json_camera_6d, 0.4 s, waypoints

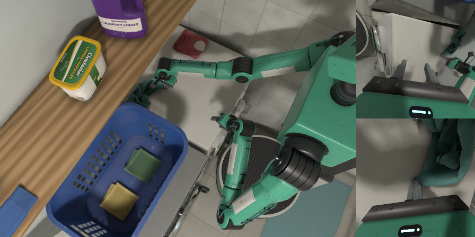R -65 -179 1563, 0 35 94, -86 -49 18, 0. L 189 19 1359, -41 -9 91, -71 -59 -38, 50. Base. Camera 1403, -2 -36 -93
{"right": {"position": [-0.065, -0.179, 1.563], "rotation": [-0.518, 0.802, -0.298, -0.855, -0.487, 0.176], "gripper": 0.000}, "left": {"position": [0.189, 0.019, 1.359], "rotation": [-0.575, 0.799, -0.175, -0.710, -0.594, -0.379], "gripper": 0.050}, "base": [0.000, 0.000, 0.000]}

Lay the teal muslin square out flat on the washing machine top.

{"right": {"position": [-0.063, -0.183, 1.549], "rotation": [-0.518, 0.802, -0.297, -0.855, -0.486, 0.179], "gripper": 0.004}, "left": {"position": [0.189, 0.019, 1.359], "rotation": [-0.575, 0.799, -0.176, -0.709, -0.594, -0.379], "gripper": 0.050}, "base": [0.000, 0.000, 0.000]}
